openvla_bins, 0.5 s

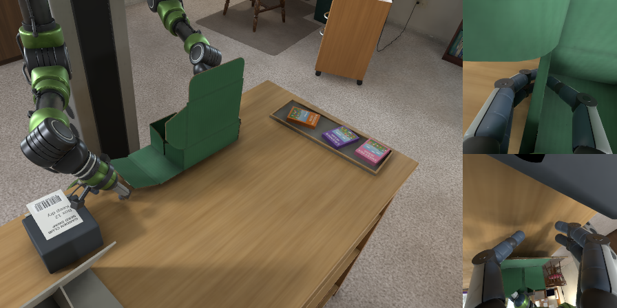R -300 91 918, -7 40 92, -94 -34 8, 48, tips 0 -33 145, 12 32 146, -12 32 146. L 4 -74 1133, 55 81 20, -60 56 -58, 5, tips 0 17 144, 12 -4 147, -12 -5 144. Base. Camera 746, 9 -72 -68

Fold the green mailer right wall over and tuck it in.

142 119 137 172 129 146 97 128 128 128 128 128 128 128 128 128 127 132 133 129 129 128 0 128 128 128 128 128 128 128 128 128 128 128 128
